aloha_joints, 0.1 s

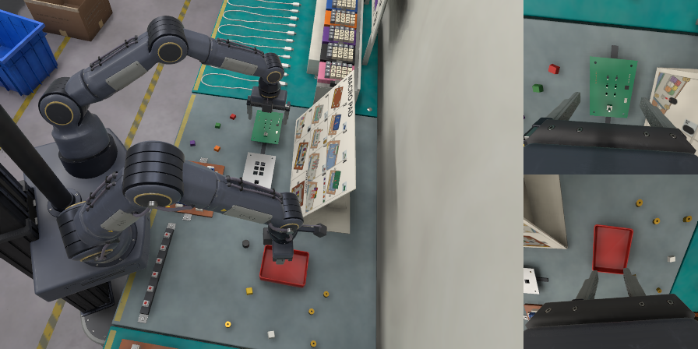R joints -2 32 -24 95 -9 48 8, 474 -343 928, 1 0 -100, -35 -94 0, 46. L joints -16 67 -21 55 -1 62 67, 634 131 868, 0 0 -100, 86 -51 0, 110. Torso joints 538. Base. Camera 269 -674 1912, 21 49 -85, 93 -37 2
[-0.280, 1.175, -0.371, 0.961, -0.009, 1.077, 1.164, 1.00, -0.032, 0.566, -0.411, 1.664, -0.152, 0.840, 0.140, 0.42, 0.538, 0.000, 0.000, 0.000]

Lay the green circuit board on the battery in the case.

[-0.271, 1.196, -0.369, 0.957, -0.007, 1.059, 1.163, 1.00, -0.032, 0.567, -0.411, 1.663, -0.152, 0.840, 0.140, 0.42, 0.538, 0.000, 0.000, 0.001]
